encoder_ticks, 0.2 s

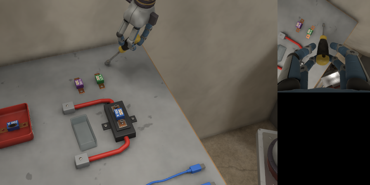R joints 20 14 104 -2 47 96, 839 -196 160, 25 -11 -96, -42 -91 0, 37, tips 18 -28 148, 18 25 148, -18 13 146, -18 -15 147. Torso joints 307. Base. Camera 643 572 715, 16 -69 -70, -97 -23 0
2274,2207,3226,2028,2577,3138,37,18,-28,148,18,25,148,-18,13,146,-18,-15,147,307,0,0,2048

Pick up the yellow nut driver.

2278,2279,3066,2036,2715,3128,37,18,-28,147,18,25,148,-18,15,146,-18,-15,147,307,0,0,2048
